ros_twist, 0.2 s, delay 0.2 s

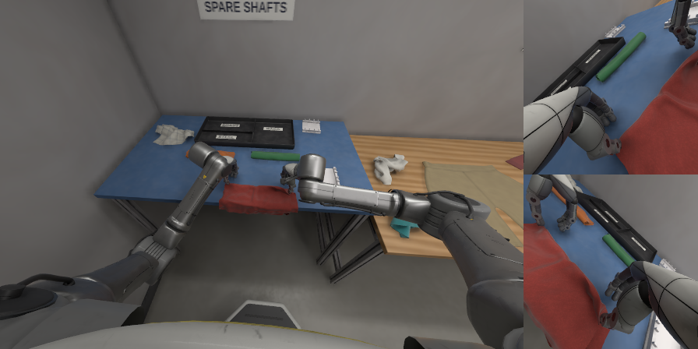R 600 -63 42, -5 0 -100, 95 31 -4, 32, tips 15 27 134, 25 75 135, 6 75 135, -11 75 131. L 635 192 27, -7 0 -100, -95 30 7, 32, tips 15 -26 134, 25 -75 135, 7 -75 135, -11 -75 131. Base. Head 5 48. Camera 135 7 630, 66 6 -75, 9 -100 0

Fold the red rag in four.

right_twist: {linear: {x: -0.033, y: -0.009, z: 0.036}, angular: {x: 0.00, y: -0.39, z: 0.00}}
right_gripper: {position: 0.032}
right_thumb: {thumb_x: 0.000, thumb_y: 0.000, thumb_z: 0.000}
right_index: {index_x: 0.000, index_y: 0.000, index_z: 0.000}
right_middle: {middle_x: 0.000, middle_y: 0.000, middle_z: 0.000}
right_ring: {ring_x: 0.000, ring_y: 0.000, ring_z: 0.000}
left_twist: {linear: {x: 0.013, y: 0.000, z: 0.064}, angular: {x: 0.02, y: -0.09, z: -0.24}}
left_gripper: {position: 0.033}
left_thumb: {thumb_x: 0.000, thumb_y: 0.000, thumb_z: 0.000}
left_index: {index_x: 0.000, index_y: 0.000, index_z: 0.000}
left_middle: {middle_x: 0.000, middle_y: 0.000, middle_z: 0.000}
left_ring: {ring_x: 0.000, ring_y: 0.000, ring_z: 0.000}
cmd_vel: {linear: {x: 0.000, y: 0.000}, angular: {z: 0.00}}
head: {pan: 0.00, tilt: 0.00}
